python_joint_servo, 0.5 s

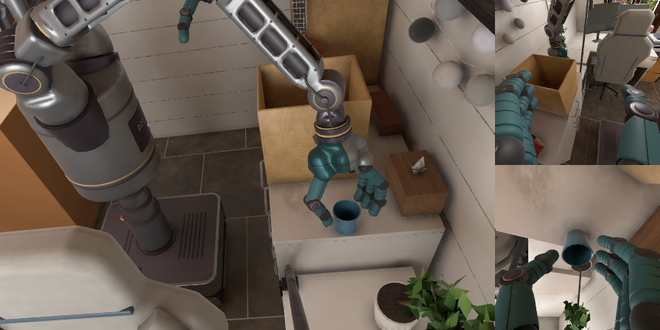R joints -10 60 -39 81 5 31 -33, 818 -426 77, 14 -21 -97, 94 34 6, 88, tips 0 -60 232, 37 57 234, 0 56 234, -37 57 234. L joints 8 12 -11 135 65 57 -59, 516 55 416, 24 -88 -41, -97 -24 -4, 202, tips 0 120 232, 37 -117 234, 0 -117 234, -37 -117 234. Torso joints 226. Camera 650 -1033 889, -9 70 -70, 99 -1 -13
right.servo_j([-0.176, 1.049, -0.686, 1.416, 0.094, 0.543, -0.579])
right.gripper.move(0.088)
right.move_thumb(0.000, -0.060, 0.232)
right.move_index(0.037, 0.057, 0.234)
right.move_middle(0.000, 0.056, 0.234)
right.move_ring(-0.037, 0.057, 0.234)
left.servo_j([0.141, 0.213, -0.198, 2.351, 1.129, 0.995, -1.027])
left.gripper.move(0.202)
left.move_thumb(0.000, 0.120, 0.232)
left.move_index(0.037, -0.117, 0.234)
left.move_middle(0.000, -0.117, 0.234)
left.move_ring(-0.037, -0.117, 0.234)
torso.move(0.226)

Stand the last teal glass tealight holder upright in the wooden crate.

right.servo_j([-0.158, 1.077, -0.672, 1.412, 0.097, 0.510, -0.576])
right.gripper.move(0.077)
right.move_thumb(0.000, -0.053, 0.232)
right.move_index(0.037, 0.052, 0.235)
right.move_middle(0.000, 0.051, 0.234)
right.move_ring(-0.037, 0.052, 0.235)
left.servo_j([0.141, 0.213, -0.198, 2.351, 1.128, 0.996, -1.027])
